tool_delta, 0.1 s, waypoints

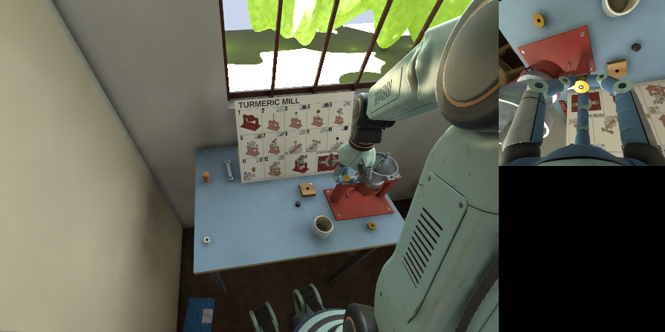R 298 533 396, 10 99 1, -79 7 61, 18, tips 0 -18 146, 14 8 145, -13 10 145. Base. Camera 676, 0 77 64, 100 0 0

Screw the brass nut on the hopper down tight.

R500500499500500503485t500523487i475486482m524482481 B500500500
